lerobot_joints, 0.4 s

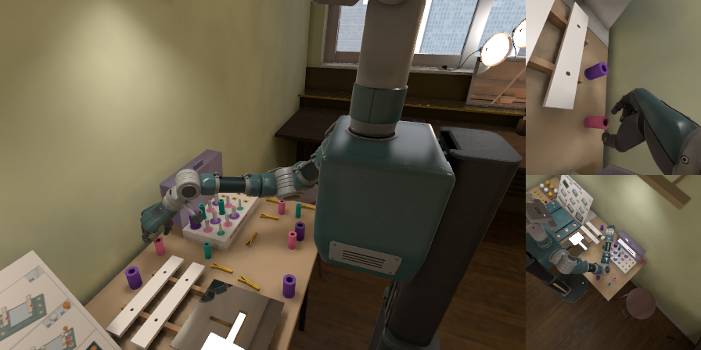R joints 36 26 -42 90 36 -60 -28, 625 -63 77, 34 -21 -92, 52 85 0, 25, tips 15 19 124, 15 75 126, 6 43 74, -10 40 66, -21 39 59. Torso joints 755. Base. Camera 66 455 687, 31 -81 -49, -94 -35 -1
{"j1.pos": 36.0, "j2.pos": 25.6, "j3.pos": -41.8, "j4.pos": 90.1, "j5.pos": 35.9, "j6.pos": -59.5, "j7.pos": -27.8, "grip.pos": 26, "thumb_x.pos": 15.0, "thumb_y.pos": 18.7, "thumb_z.pos": 124.2, "index_x.pos": 14.9, "index_y.pos": 74.6, "index_z.pos": 125.7, "middle_x.pos": 5.9, "middle_y.pos": 43.2, "middle_z.pos": 73.7, "ring_x.pos": -9.8, "ring_y.pos": 40.0, "ring_z.pos": 66.1, "little_x.pos": -21.1, "little_y.pos": 38.7, "little_z.pos": 59.3, "t1.pos": 755.2, "forward.pos": 0.0, "left.pos": 0.0, "turn_left.pos": 0.0}

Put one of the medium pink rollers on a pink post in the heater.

{"j1.pos": 35.3, "j2.pos": 25.3, "j3.pos": -42.1, "j4.pos": 88.5, "j5.pos": 35.5, "j6.pos": -57.5, "j7.pos": -28.5, "grip.pos": 23, "thumb_x.pos": 15.0, "thumb_y.pos": 21.7, "thumb_z.pos": 124.2, "index_x.pos": 14.9, "index_y.pos": 70.6, "index_z.pos": 125.7, "middle_x.pos": 5.8, "middle_y.pos": 43.8, "middle_z.pos": 73.7, "ring_x.pos": -9.9, "ring_y.pos": 40.0, "ring_z.pos": 66.1, "little_x.pos": -20.9, "little_y.pos": 38.6, "little_z.pos": 59.2, "t1.pos": 755.2, "forward.pos": -0.2, "left.pos": -0.1, "turn_left.pos": 0.0}
